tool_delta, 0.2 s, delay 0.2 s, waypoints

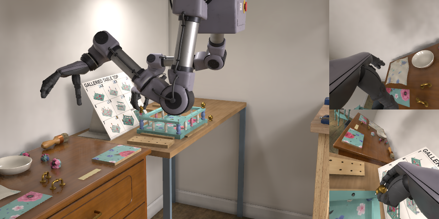R -121 473 2056, 0 100 -1, -84 -1 -54, 18, tips 15 29 124, 22 63 125, 5 61 125, -12 43 55, -28 40 51. L -346 288 1404, -21 93 -29, 96 26 13, 96, tips 15 12 123, 26 -105 124, 5 -106 125, -16 -106 122, -40 -102 103. Base. Camera 604, 0 23 97, 100 1 0

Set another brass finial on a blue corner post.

R499499510499501500485t500513496i499493498m500494498r500499501l500500500 L500500500 B501500500
